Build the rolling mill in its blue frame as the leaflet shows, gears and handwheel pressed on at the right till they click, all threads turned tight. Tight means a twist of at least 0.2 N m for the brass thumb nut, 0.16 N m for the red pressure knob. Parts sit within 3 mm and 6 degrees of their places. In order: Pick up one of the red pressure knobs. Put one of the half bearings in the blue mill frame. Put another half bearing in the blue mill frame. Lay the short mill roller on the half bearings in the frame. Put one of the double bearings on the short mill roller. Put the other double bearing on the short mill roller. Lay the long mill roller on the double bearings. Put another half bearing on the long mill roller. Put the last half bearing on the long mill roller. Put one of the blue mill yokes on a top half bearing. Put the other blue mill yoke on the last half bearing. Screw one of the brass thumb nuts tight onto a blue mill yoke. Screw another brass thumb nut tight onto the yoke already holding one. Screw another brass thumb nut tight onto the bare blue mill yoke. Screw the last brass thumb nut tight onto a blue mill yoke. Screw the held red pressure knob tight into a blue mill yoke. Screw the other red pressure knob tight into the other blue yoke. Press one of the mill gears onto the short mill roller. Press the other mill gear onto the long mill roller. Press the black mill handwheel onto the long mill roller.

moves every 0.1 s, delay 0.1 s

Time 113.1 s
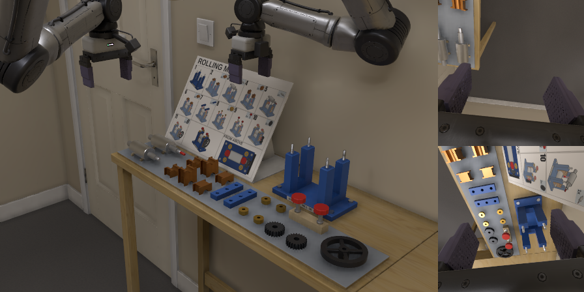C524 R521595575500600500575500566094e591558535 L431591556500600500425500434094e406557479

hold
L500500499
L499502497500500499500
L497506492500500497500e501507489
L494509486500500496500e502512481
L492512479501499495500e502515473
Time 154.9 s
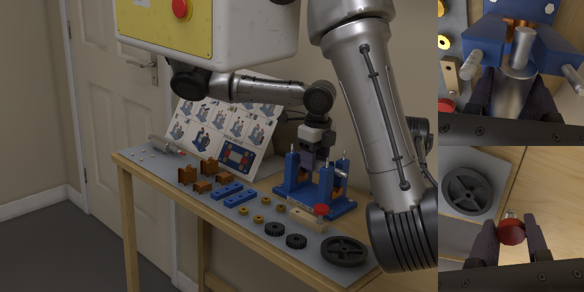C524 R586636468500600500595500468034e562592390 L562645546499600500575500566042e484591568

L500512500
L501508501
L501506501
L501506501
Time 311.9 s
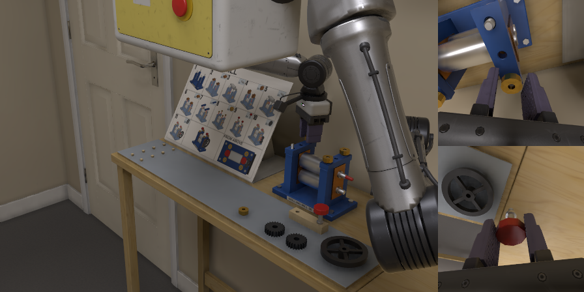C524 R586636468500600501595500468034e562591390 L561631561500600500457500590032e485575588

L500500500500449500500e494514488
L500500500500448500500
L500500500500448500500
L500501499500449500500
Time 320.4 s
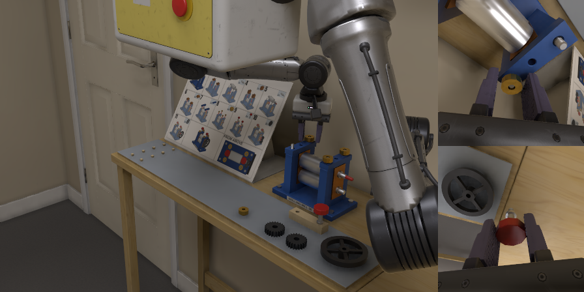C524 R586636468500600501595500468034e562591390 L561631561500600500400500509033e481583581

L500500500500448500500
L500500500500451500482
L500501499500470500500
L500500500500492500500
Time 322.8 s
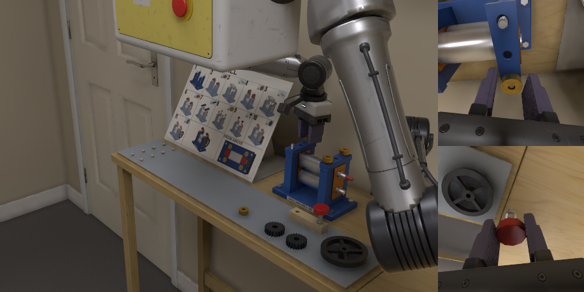C524 R587636468500600501595500468034e562591390 L561631561500600500459500591034e485573590

hold
L500487500
L497477497500498500503
L484481487500489500500
L468495475500479500500
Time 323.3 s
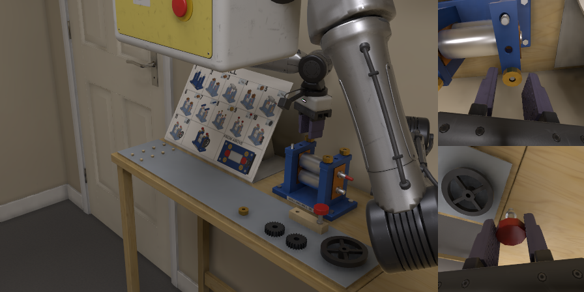C524 R587636468500600501595500468034e562591390 L560626560500600500458500591034e485572591

L459507466500473500500e472518491
L457514464500471500500
L458516464500471501500
L457517463500471501500
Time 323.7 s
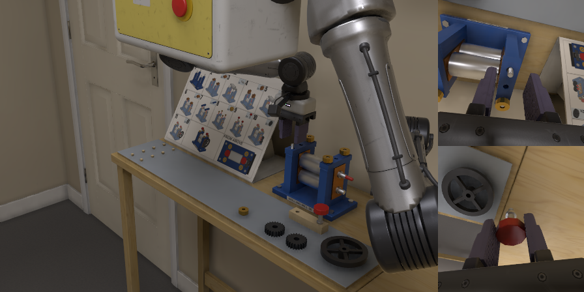C524 R587636468500600501595500468034e562591390 L545627548501600500429500570037e474579587

L457516464500470500500
L457517464500470500500e464520475
L459522466500472500500
L464528470500475500500
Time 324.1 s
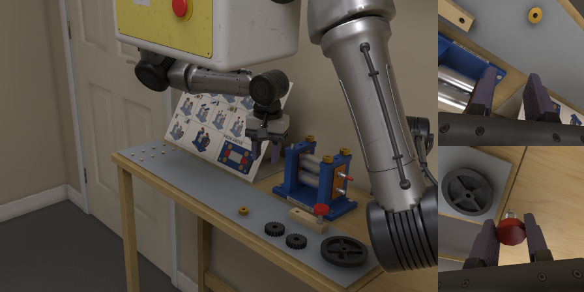C524 R586636468500600501595501468034e562591390 L527634532500600500406500533037e459588577

L475539479500483500500
L487548489500492500500e487508483
L496542497500497500500e497505490
L499530499e500503494
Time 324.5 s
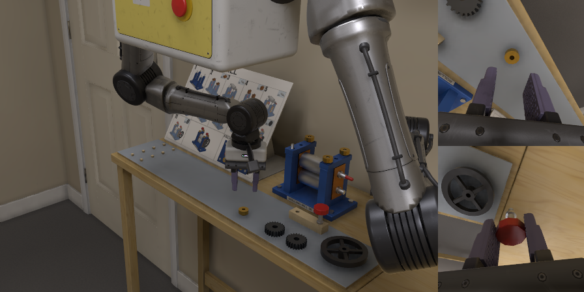C524 R587636468500600501595500468034e562591390 L516653523500600501400500508037e448594566

L500515500
hold
hold
L500500500
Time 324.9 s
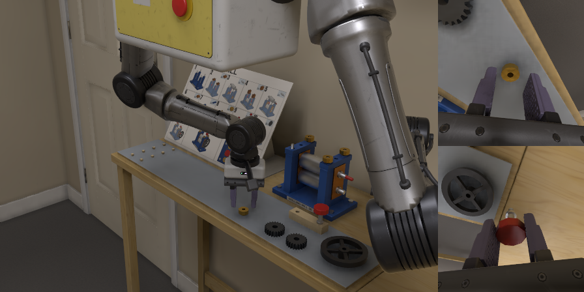C524 R587636468500600501595500468034e562591390 L516659523500600500400500507037e448595565

L500501500
L501507500
L501513501499499500500
L500515500
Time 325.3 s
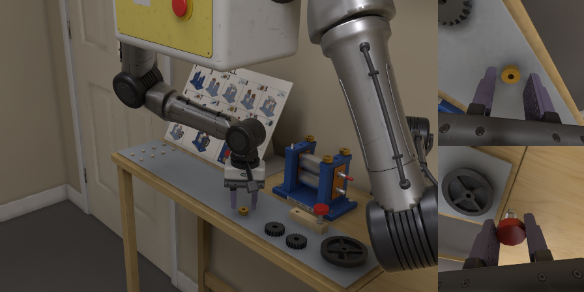C524 R586636468500600501595500468034e562591390 L516661523500600500400500507037e449595565

L500513500
L500507500
hold
hold
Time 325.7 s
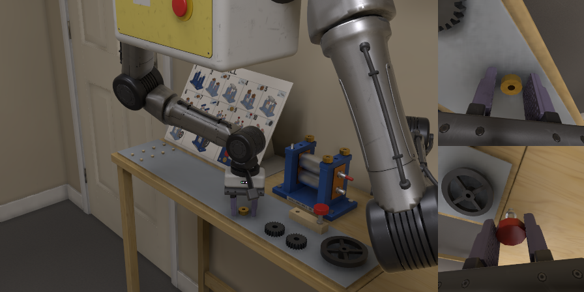C524 R586636468500600501595500468034e562591390 L516665523500600500400500506037e449596563

L500500500500500500463
hold
hold
hold
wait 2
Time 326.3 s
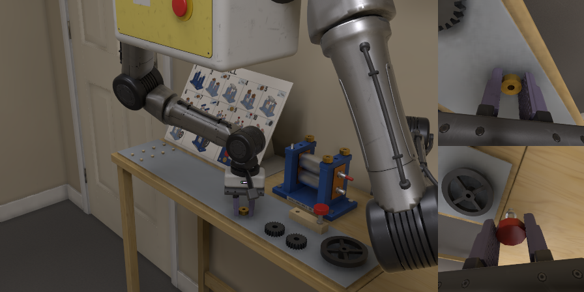C524 R586636468500600501595500468034e562591390 L516665523500600500400500506024e449596563

L500498500
L500488500
L501475501
L503462503500501500500e501494512
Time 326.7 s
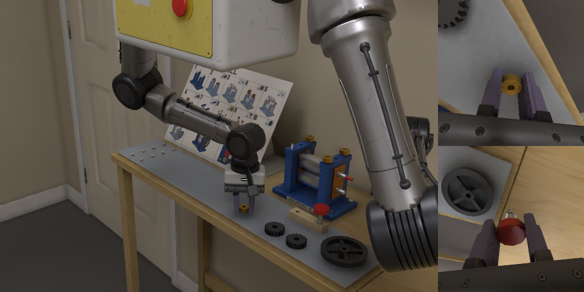C524 R587636468500600501595500468034e562591390 L516661523500600499400500506024e448595564

L507453507500502500500e506492516
L518455515500504500500e515492518
L528462523500507500500e524491519
L535467528500508500500e529490520
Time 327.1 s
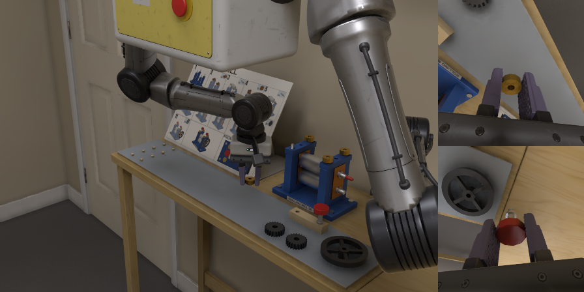C524 R586637468500600501595500468034e562591390 L521643527500600499401500511024e451592570

L537469529500508500500e531488519
L537470530500509501500
L536470530500509501500
L536472530500508500500
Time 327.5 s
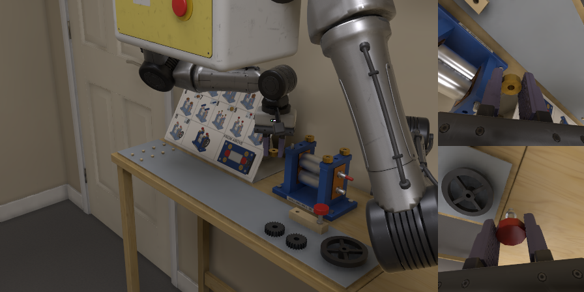C524 R587636468500600501595500468034e562591390 L536630540499600499403500524024e463587578

L533478527500507500500
L522495518500505500500
L509512508
L501514500
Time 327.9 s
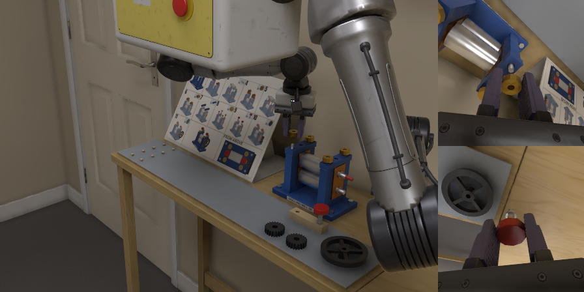C524 R587636468500600501595500468034e562591390 L548624549499600499405499532024e474582583

hold
hold
hold
L499504501
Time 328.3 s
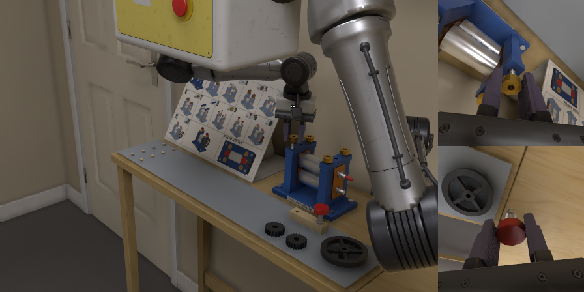C524 R587636468500600501595500468034e562591390 L548627549499600499405500532024e474583582

L500507501
L500508501
L500506500
L500505500
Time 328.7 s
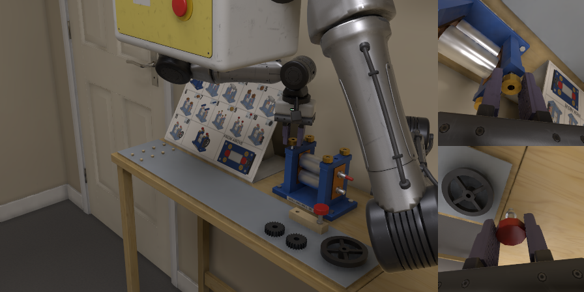C524 R586636468500600501595500468034e562591390 L548630549499600499405500532024e473584582

L500505500
hold
hold
L501502500500522499500e505491510
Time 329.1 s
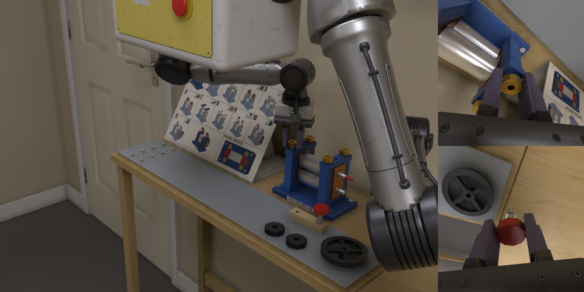C524 R586636468500600501595500468034e562591390 L548631549499600499405500532024e473584581

L501501500500544499500
L501501500500553499500
L501501500500553499500
L501501500500554499500
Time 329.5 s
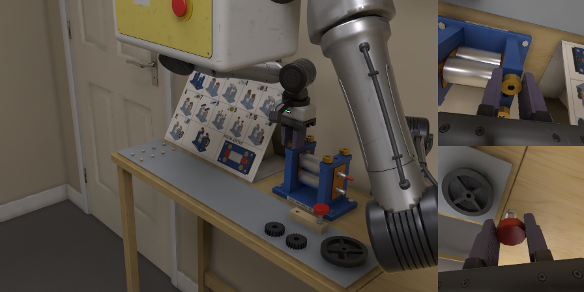C524 R586637468500600501595500468034e562591390 L548631549499600500447500585024e476577588

L501501500499554499500e512481515
L501501500499554500500
L501501500499554499500
L501501500500554499500
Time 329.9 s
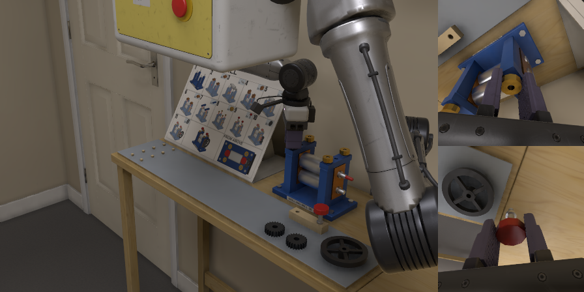C524 R586636468500600501595500468034e562591390 L548631549500600499523501597024e481570594

L500500500500553499500
L501500500500553500500e513480510
L501500500500554500500
L501500500500553499500
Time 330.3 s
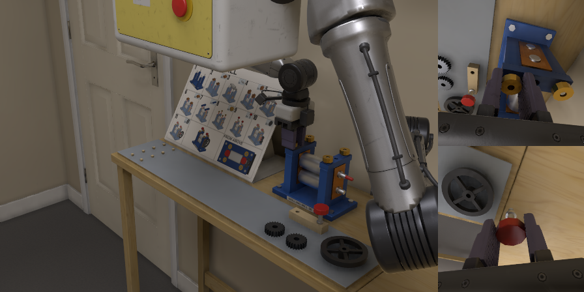C524 R586636468500600501595500468034e562591390 L548631549499600499579501561024e485564597

L501500500499553499500
L501500500499553500500
L501500500500553499500
L501500500500553499500
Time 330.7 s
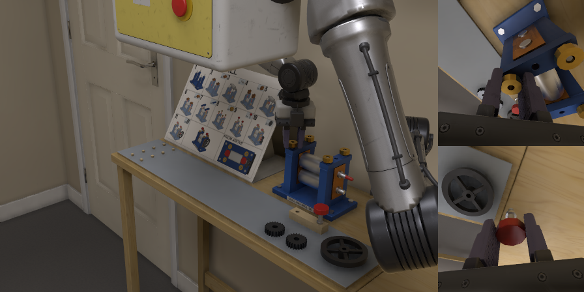C524 R586636468500600501595500468034e562591390 L548631549499600499598500479024e491555600

L501500500500550499510e515481504
L501499500500532499509
L501499500500509500500
L501500500500480500500
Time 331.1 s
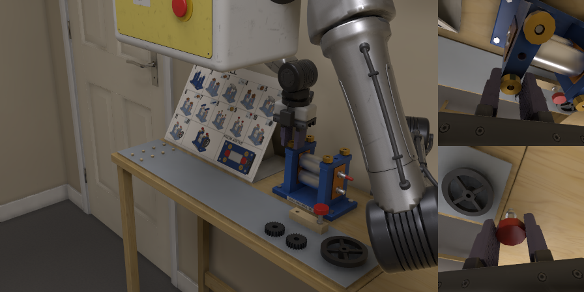C524 R587636468500600501595500468034e562591390 L548631549499600499578500437033e495550601

L500501500500458500500
L499500500500448500500
L500500500500447500500
L500500500500447500500
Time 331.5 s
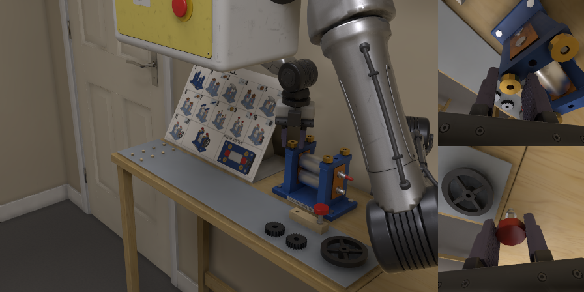C524 R586636468500600501595500468034e562591390 L548631549500600499600500491033e491555600

L500500500500447501500
L500500500500447501500
L500501500501446500500e490515493
L500501500501446500500
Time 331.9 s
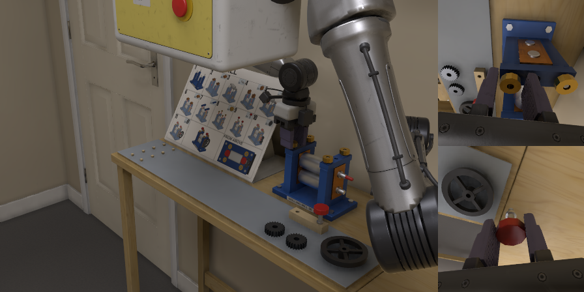C524 R587636468500600501595500468034e562591390 L548631549500600499570501571033e484564597

L500500500500447500500
L500500500500447501500
L500500500500447501500
L500500500501447500500
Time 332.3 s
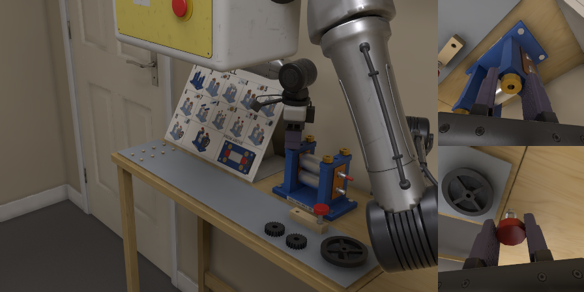C524 R587636468500600501595500468034e562591390 L548631549499600499500501600033e480572592

L500500500501446500500e490516488
L500501499500446500500
L501500500500447500500
L500500499500447500500
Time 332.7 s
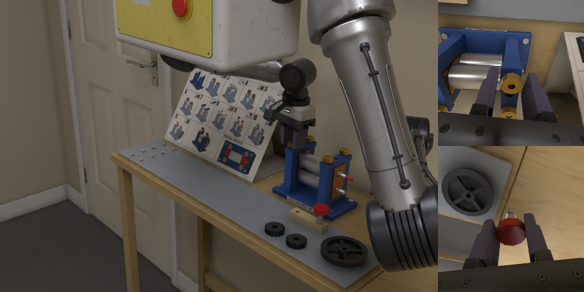C524 R587636468500600501595500468034e562591390 L548631549500600499429500570033e475579586

L500500499500447501500
L500501500500447501500e492516482
L500500500501447500500
L500500500501447500500
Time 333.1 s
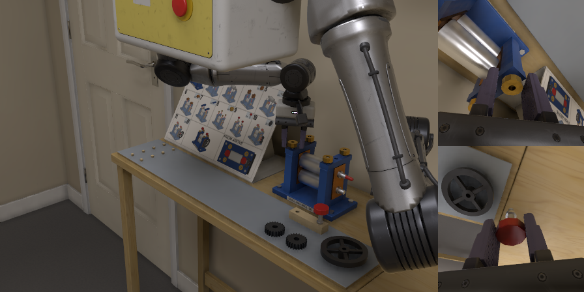C524 R587636468500600501595500468034e562591390 L548631549499600499400500510033e472585580

L500500500500450500482
L500500500500468500500e497510487
L500500500501492500500
L500500501501520500500
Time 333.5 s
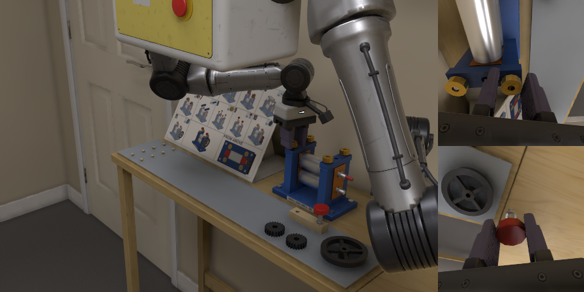C524 R586636468500600501595500468034e562591390 L548631549500600499411499454026e470591572

L501500501500542500500
L501500501500552500500
L501500501500554499500e509480524
L501500501499555499500
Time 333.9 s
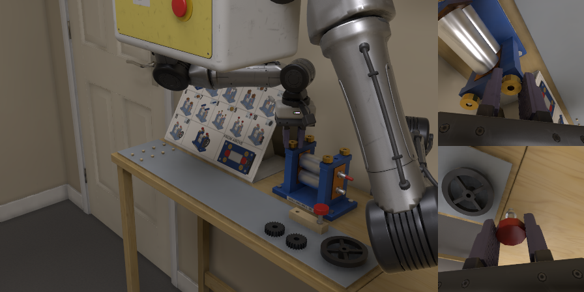C524 R586636468500600501595500468034e562591390 L548631549499600499402500520024e473585581

L501500501500555499500
L501500501500554499500
L502500500500554499500
L502500500500554500500e512480516
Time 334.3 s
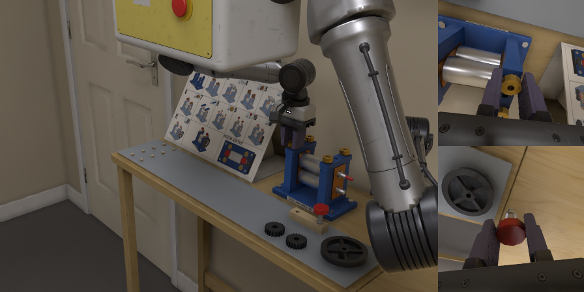C524 R586637468500600501595500468034e562591390 L547631549499600499445500584024e476577588

L502500500500554499500
L502500500499555499500
L502500500499555499500
L502500500500554499500
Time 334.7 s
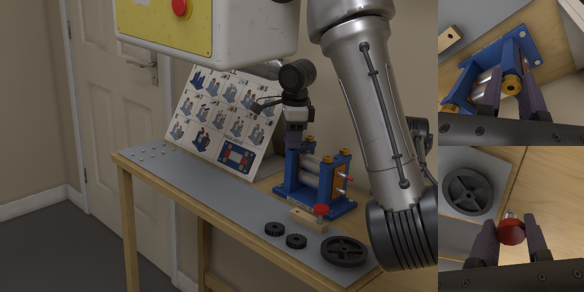C524 R586637468500600501595500468034e562591390 L547631549499600499511501599024e480571592

L502500500500554499500e514480511
L502500499499554499500
L502500499499554499500
L501500499499554499500
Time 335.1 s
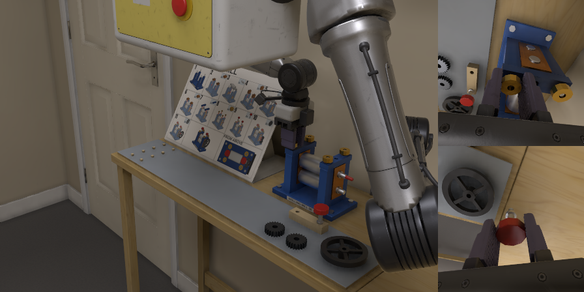C524 R586637468500600501595500468034e562591390 L548631549499600499578501563024e485564597

L501500499500555499500
L501500499500555500500
L501500499500554500500
L501500499499554499500e515480505
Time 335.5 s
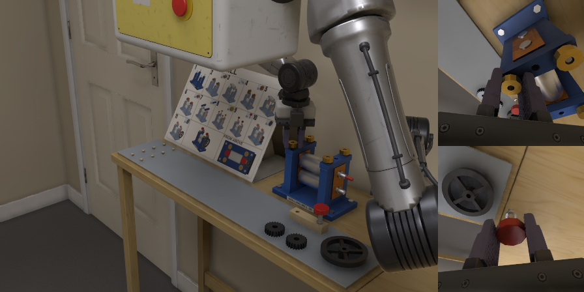C524 R586636468500600501595500468034e562591390 L548631550499600500598501479024e491555600

L501500499499550499500
L501500499500532500500
hold
hold
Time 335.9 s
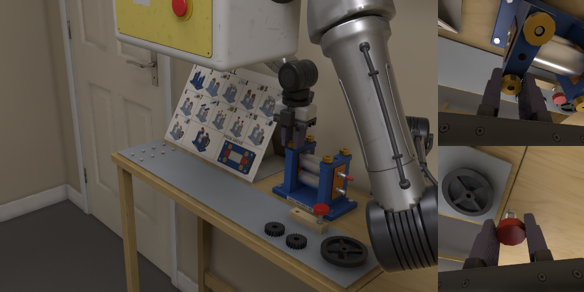C524 R586636468500600501595500468034e562591390 L548631549499600500577500436024e495550601

hold
L500500499500500499510
L500500499500497499508
L500500499500478500500
L500500499500458500500
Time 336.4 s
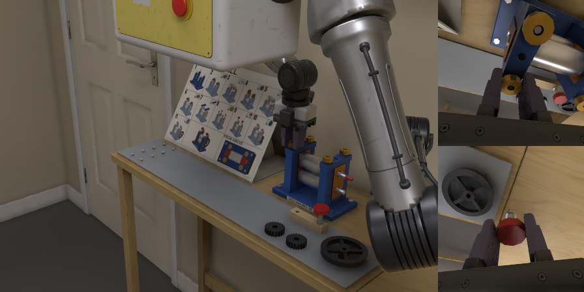C524 R587636468500600501595500468034e562591390 L548631549500600500578500437024e495550601

L500501500500448500500
L500500501500447500500
L500500501500447501500e488516495
L500500500500447500500
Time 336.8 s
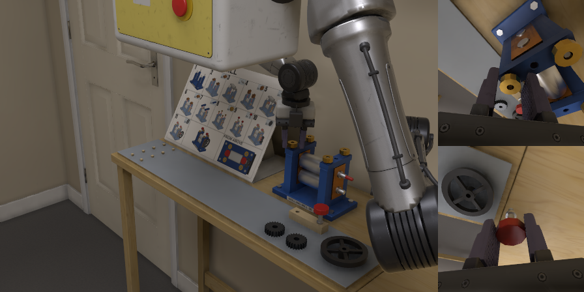C524 R587636468500600501595500468034e562591390 L548631549500600499600500500032e490557600

L500501500500446500500
L500501499500446500500
L500500500500447501500e490516492
L500500500500447501500
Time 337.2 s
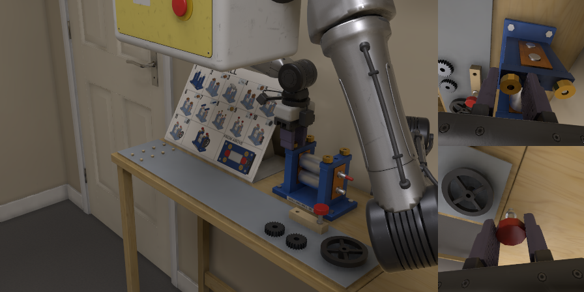C524 R586636468500600501595500468034e562591390 L548631549500600499570501571032e484565597

L500500501501447500500
L500500500501447500500
L500500499500447500500e491516489
L500500500500446501500
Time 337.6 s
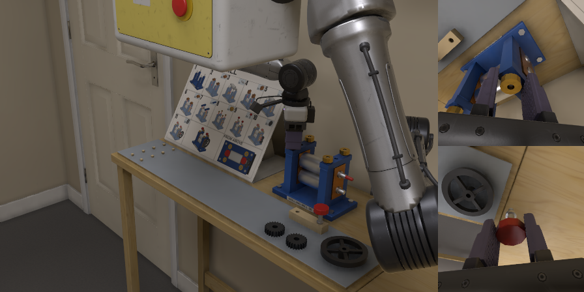C524 R586636468500600501595500468034e562591390 L548631549500600499500501600032e480572592

L500500500500447501500
L500501500500447500500
L500501499501447500500
L500500500501447500500e492517483
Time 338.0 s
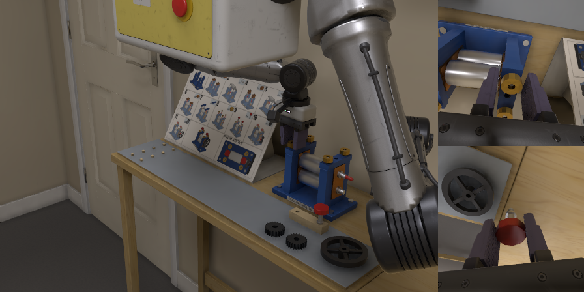C524 R587636468500600501595500468034e562591390 L548631549500600499423500563032e474581585

L501500500500446500500
L500500500500446500500
L500500499500447501500
L500500499501451501483e494515479
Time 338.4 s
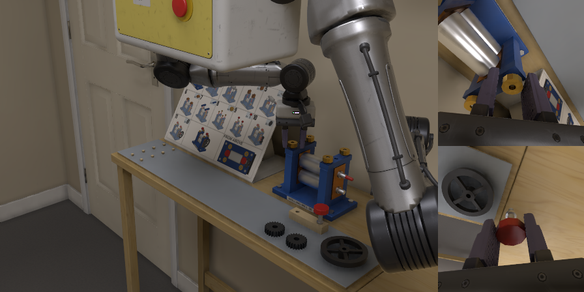C524 R587636468500600501595500468034e562591390 L548631549500600499400500499032e471587578

L500500500501469500500
L500500501500492500500
L500500501500520500500
L501500500500541499500
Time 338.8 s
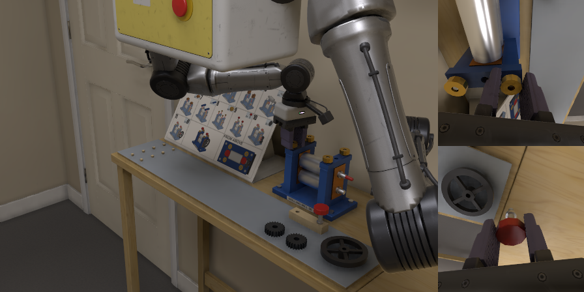C524 R586636468500600501595500468034e562591390 L548631549499600499409499458025e470590574

L501500500500552499500e508481524
L501500500500555499500
L501500500500554500500
L501500500500554500500
